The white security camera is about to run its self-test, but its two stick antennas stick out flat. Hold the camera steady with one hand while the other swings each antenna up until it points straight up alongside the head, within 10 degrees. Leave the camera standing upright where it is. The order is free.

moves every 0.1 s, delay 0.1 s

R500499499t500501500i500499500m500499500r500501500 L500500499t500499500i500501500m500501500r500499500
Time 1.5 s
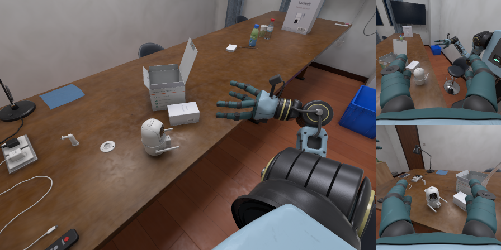C544 R526574356410507543543506590112t519434631i519566631m481566631r481434631e561613271 L407545300589507545546496411112t519566631i519434631m481434631r481566631e394575217

R496500499499501498500t500505500i500495500m500495500r500505500 L503505499500498500500t500495500i500505500m500505500r500495500
R490501500496502495500 L508513499499496501500
R481502500493504491500i500497500m500497500r500503500 L513523500499492501500t500495500i500505500m500505500r500495500
R474503501490506488500t500509502i500486503m500486503r500514503 L518532501498489502500t500495500i500505500m500505500r500495500
R468503501488508486500t500502501i500498501m500498501r500502501 L522539502498486502500t500495500i500505500m500505500r500495500
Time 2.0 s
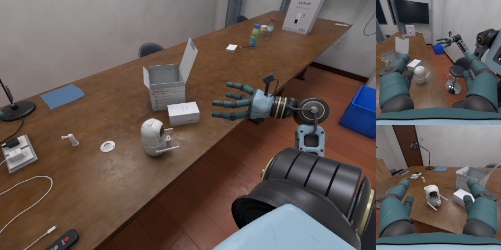C544 R521575357412517545547508588103t519440632i519560632m481560632r481441632e564612272 L410551301585509552552495415103t519559631i519440631m481440631r481560631e395581212

R465504502487508484500t500510502i500484503m500484503r500516503 L525545502497484503500t500495501i500508502m500508502r500492502
R463504502487509483500t500496499i500505498m500505498r500495498 L527548502497483503500t500484502i500525502m500525502r500475502
R462504502486509483500 L527550503497483503500t500494501i500510502m500510502r500490502
R461504502486509483500t500494498 L528550503497483503500t500487500i500519500m500519500r500481500
R461504503486509483500 L528550503497483503500t500509498i500487497m500487497r500513497
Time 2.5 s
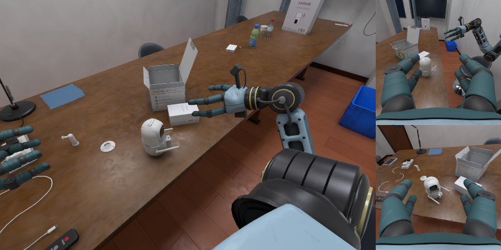C544 R507577358425545548559512580102t519440632i519558632m481558632r481442632e573606283 L420570303570515569571494430073t519547633i519457634m481457634r481542634e401594198

R461505503486509483500 L528550503497483503500
R461505503486509483500 L528549502497483503500i500484498m500484498r500516498
R461505503486509482500 L528550502497483503500
R462504503486509482500 L529550502497483503500
R466504503487508483500 L527546502497484503500
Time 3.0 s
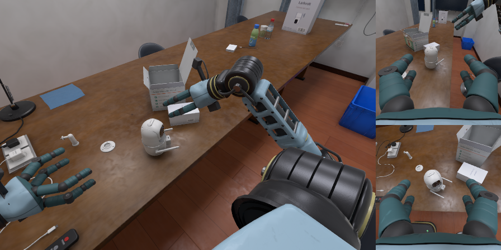C544 R490580359444570544570512570104t519440631i519560631m481560631r481440631e577587311 L431591305551521583586495449096t519556631i519444631m481444631r481556631e408602186

R471504503489507485500e491426554 L523538502498486502500
R477504504490507488500e487434541 L520532501498488502500
R481504505490508489500e474461533 L519532501498489502500
R478504507489509487500 L522537502498487503500
R470506506487509485500 L525543503498485503500
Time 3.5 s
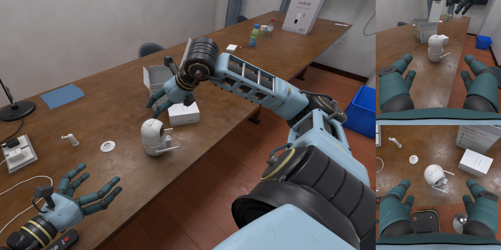C544 R481582361461584538578509562104t519440631i519560631m481560631r481440631e573567327 L438605307536525590593496464096t519556631i519444631m481444631r481556631e414607183

R461511506486508483500e417515528 L527547504497483503500
R459518505488507483500e426504521 L526548504497483503500
R465530507491505487500e448500512 L525545503497484503500e579519498
R475539508495503491500 L523540502497486503500e580511500
R485541509 L520533501497488502500e575505502
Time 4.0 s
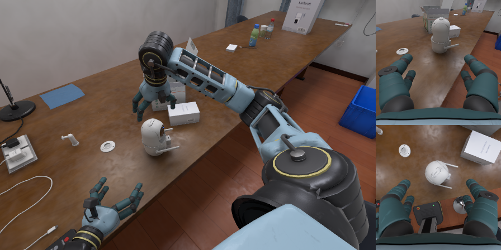C544 R467592364484596524585501553104t519440631i519560631m481560631r481440631e544571337 L449625309513529595599499487096t519556631i519444631m481444631r481556631e445617181

R492535508 L515526501498490502500e561500503
R496523505 L509516500e539498503
hold
L501503499
hold
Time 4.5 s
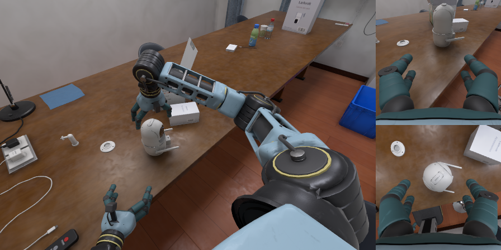C544 R464601367486596524585500552104t519440631i519560631m481560631r481440631e542573336 L452632309505531595600500495096t519556631i519444631m481444631r481556631e460617181

hold
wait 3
R500499498 L499499498
R500498497
hold
L500499498
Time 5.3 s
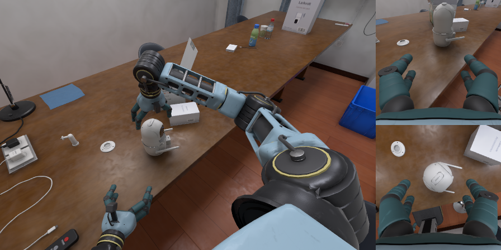C544 R464601366486596524585500552104t519440631i519560631m481560631r481440631e542573336 L452632309504531595600500495096t519556631i519444631m481444631r481556631e460617181

hold
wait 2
R498512502
R496525505
R494538508
R493544510500500500500t500505500i500495500m500495500r500505500
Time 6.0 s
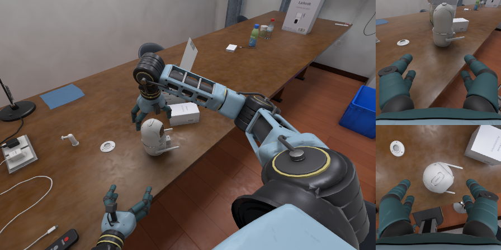C544 R463606367486596523585500552104t519440631i519560631m481560631r481440631e542575336 L452632309504531595600500495096t519556631i519444631m481444631r481556631e460617181

R494542509t500508502i500488503m500488503r500512503
R495536508t500504500i500496500m500496500r500504500
R497524505t500511502i500483502m500483502r500517502
Rt500499499i500502498m500502498r500498498
Rt500509500i500486500m500486500r500514500
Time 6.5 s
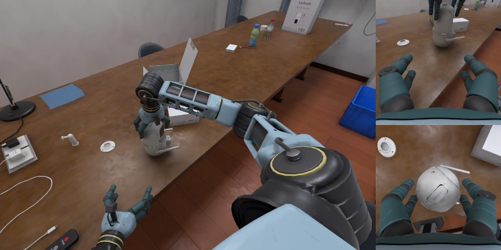C544 R461621371486596523585500552083t519450632i519548633m481548633r481451633e541579334 L452632309504531595600500495096t519556631i519444631m481444631r481556631e461617181

R500501499t500501498i500501498m500507498r500494498
Rt500509499i500492499r500495499
Rt500498499i500502499m500502499r500500499
Rt500511500i500482499m500478499r500522500
Rt500524498i500463493m500457494r500543495
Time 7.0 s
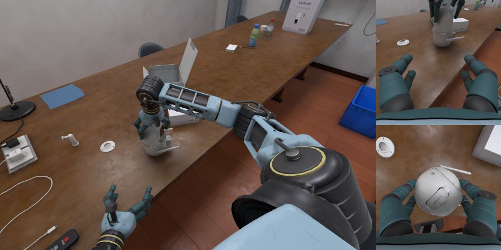C544 R461621371486596523585500552077t519452631i519545631m481551631r481449631e541579334 L452632309504531595600500495096t519556631i519444631m481444631r481556631e461617181

Rt500534494i500450485m500448486r500553487
Rt500533495i500451485m500452487
Ri500451485
Rt499531495
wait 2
R500492498500503500500 L499500499
R499486496500506500500 L499501500500501500500e501500502
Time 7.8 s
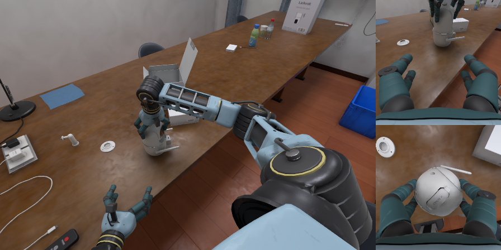C544 R461621371485596523585500552071t519456631i519543631m481544632r481453632e541579334 L452632309504531595600500495096t519556631i519444631m481444631r481556631e461617181

R497485493500512500500 L498502500e501500503
R496489490501517500500 L498502499500501500500e502500503
R496492487501522500500 L498502498500501500500e501500503
R496495487501524500500 L498502499e500500503
R496496487500525500500 L498502500500502500500e500500503
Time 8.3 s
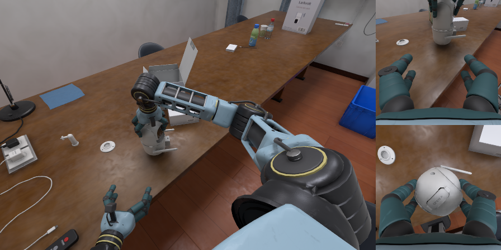C544 R460618369490596525593500537071t519456631i519543631m481544632r481454632e539579334 L452633309506531595600500494096t519556631i519444631m481444631r481556631e461617181

R496497487500525500500 L498502500e499501503
R495497487500525500500 L498503500500502500500e496501503
R495497487500525500500e485498501 L497503499500502500500
R495497487500525500500e486491504 L497503499500502500500
R496497487500525500500e487490504 L497503499500502500500
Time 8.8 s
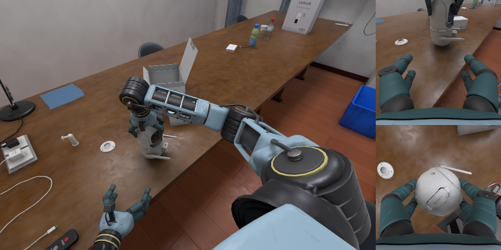C544 R459618364499596527600500502071t519456631i519543631m481544632r481454632e533581333 L451634310508531595600500492096t519556631i519444631m481444631r481556631e460617182

R496497487500525500500e486489504 L497503500500502500500
R496497487500526500500e486487504 L497504500500502500500
R496498487500526500500e486487504 L497504500500502500500
R496497487500525500500e486488503 L497504500500502500500
R495497487500525500500e486487503 L497504500500502500500
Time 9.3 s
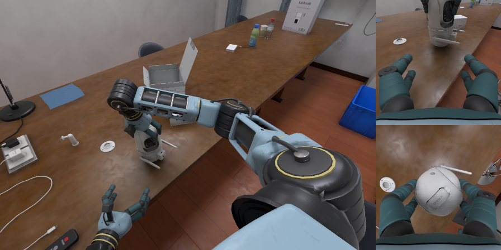C544 R457618359510596525593500464071t519456631i519543631m481544632r481454632e527575335 L450636310511531594599500489096t519556631i519444631m481444631r481556631e455618183

R495497487500525500500e486486503 L497504500500502500500
R496497488500525500500e486487502 L497504500500503500500
R496497488500526500500e486486502 L497504500
R496497487500525500500e486485502 L497504500500502500500
R496498487500525500500e487484502 L497503500501502500500
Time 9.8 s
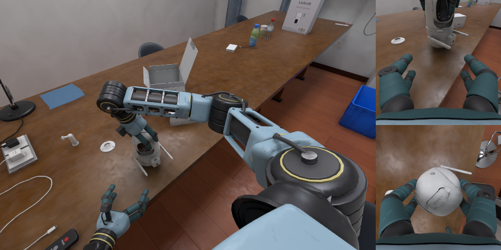C544 R456618355518596520575500434071t519456631i519543631m481544632r481454632e521570336 L449638311514532594599500486096t519556631i519444631m481444631r481556631e450618183

R496497488500525500500e487482502 L497503500501502500500
R496497488500526500500e487484501 L497503499500502500500
R496497488500526500500e487486500 L497503500500502500500
R496497488500525500500e488487500 L497503499500502500500
R496497488501525500500e489491499 L498503500500502500500
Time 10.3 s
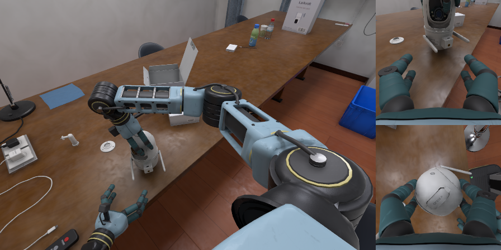C544 R454618351524596513550500414071t519456631i519543631m481544632r481454632e518565337 L448639311516531594599500483096t519556631i519444631m481444631r481556631e447618184

R496497488500525500500e490495498 L498503500500502500500
R496497488500525500500e491495498 L498502500
R497498489500524500500e492496498 L498502499500502500500
R497502490500521500500e493497498 L498502499
R498506491500516500500 L498502499
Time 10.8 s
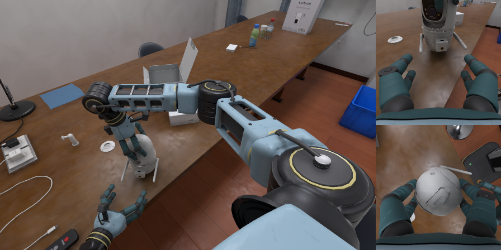C544 R453618346527596504514500401071t519456631i519543631m481544632r481454632e514562336 L447641312519531593598500480096t519556631i519444631m481444631r481556631e442617184

R499510494500510500500 L499502500500501500500
R500513496 L499502500
R500513498 L499501500500501500500
R500513498 L499501499
R501513499 L499501499500501500500
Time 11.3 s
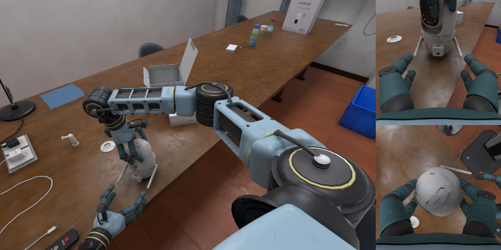C544 R452622345527596501502500400071t519456631i519543631m481544632r481454632e513564336 L446642312520531593598500479096t519556631i519444631m481444631r481556631e440617185

Rm500451486
L499501501
hold
hold
hold
hold
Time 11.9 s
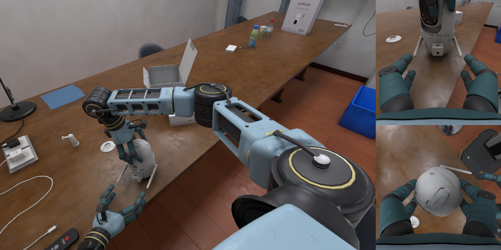C544 R451622345527596501502500400071t519456631i519543631m481544632r481453632e512564337 L445642313520531593598500478096t519556631i519444631m481444631r481556631e438617186

L499500502
L499501503
hold
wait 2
L502502510
L503504518
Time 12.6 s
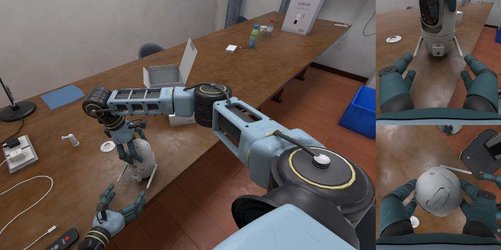C544 R451622345527596501502500400071t519456631i519543631m481544632r481453632e512564337 L445642314520531593598500478096t519556631i519444631m481444631r481556631e438617187

L505504526500499500500
L506503529
L506502527
L504500522500500500500
L502494513
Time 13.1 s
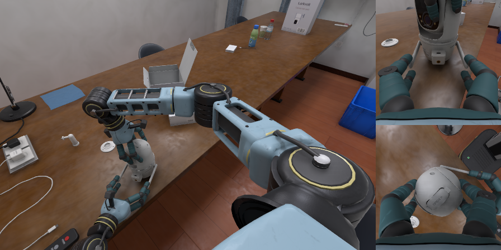C544 R451622345527596501502500400071t519456631i519543631m481544632r481453632e512564336 L447643324520531593598500479096t519556631i519444631m481444631r481556631e440617197

L500487506501500499500
L500478503503500499500
L500471504506500499500
L501463508508500499500
L502462512509500498500
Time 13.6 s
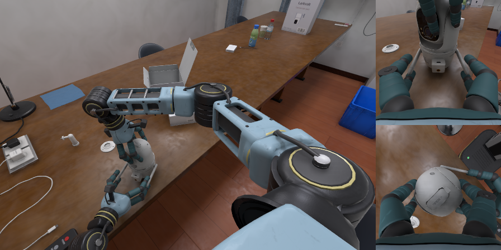C544 R452622345528596501502500400071t519456631i519543631m481544632r481453632e512564336 L448636325520527594598500479096t519556631i519444631m481443631r481556631e440617198

L504463518510500498500e501499513
L505465523511500498500m500501500
L507469529511500498500
L508474534511500498500m500502500
L510480537511500498500
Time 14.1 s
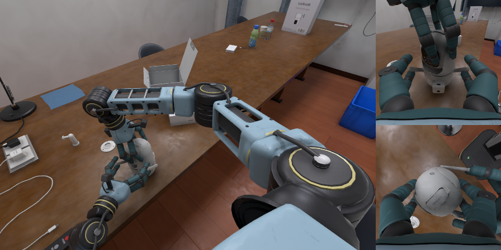C544 R452621346528596501502500400071t519456631i519543631m481543631r481453632e512564337 L449624333521514597598499479096t519556631i519444631m481442630r481556631e439616204

L510486537510500498500
L508492533
L506497528m500505502r500502499
L505498520
Lm500506503
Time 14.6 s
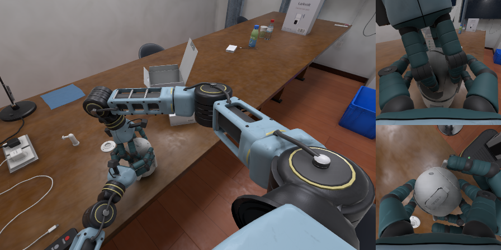C544 R452622346528596502502501400071t519454630i519541631m481542631r481451631e512564337 L451621344521506598598499479096t519556631i519444631m481442630r481557630e432611215

Lm500506503
L504499508501500500500r500500501
Lm500506502
Lm500506502r500499502
Lm500506502
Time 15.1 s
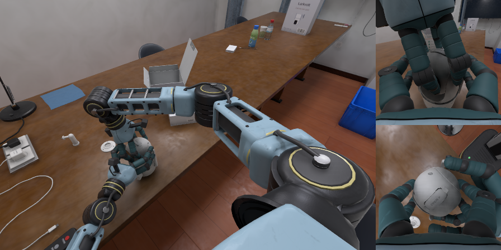C544 R452622346528596502502501400071t519453630i519540631m481541631r481451631e512564337 L451621344521506598598500479096t519556631i519444631m481443631r481558629e430610216

L504499505m500506502r500498503
R500511497 L502498491
R500507497 L498496474r500497502
R501497497 L492494455m500506501
R501487497499498500500 L486492439m500501500
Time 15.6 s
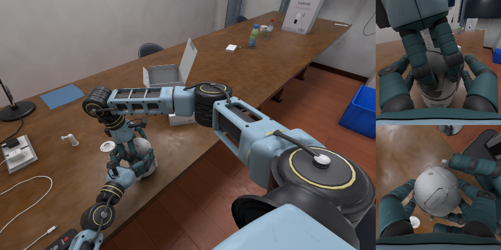C544 R451621345527596501502501400071t519454630i519541631m481541631r481451631e512563336 L451620339521506597598500479096t519556631i519444631m481447633r481556632e432612211

R502484500500492500500 L485487432m500497499r500500499
R503484503500485500500 L487483432m500496499
R504489506500479500500 L490482439m500496499r500501499
R505494508500477500500 L492484449
R504497510500476500500 L495489467
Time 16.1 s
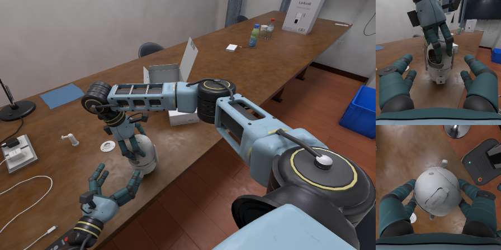C544 R453617347527596506522500402071t519454630i519541631m481542632r481452631e515561337 L445614313521506598598500479096t519556631i519444631m481444632r481556631e435616182

R504498510500475500500
R504498510500475500500 L500497492
R504498509500475500500
R504498509501475500500
R505498509501475500500
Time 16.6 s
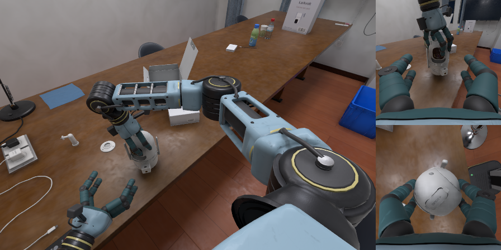C544 R454617351523596515554500416071t519454630i519541631m481542632r481452631e518560338 L444612308521505598598500479096t519556631i519444631m481444632r481556631e434615178

R505498509500475500500
R505498509500476500500
R504498509500476500500
R504497509500476500500
R504497509500475500500
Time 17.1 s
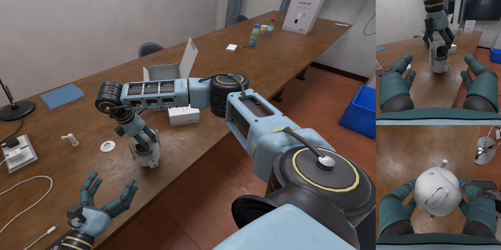C544 R456618356517596522579500439071t519454630i519541631m481542632r481452631e523559339 L444613308521505598598500479096t519556631i519444631m481444632r481556631e434615178

R505497509500475500500
R505498509501475500500
R505498509501475500500
R505498509500475500500
R505497510500475500500
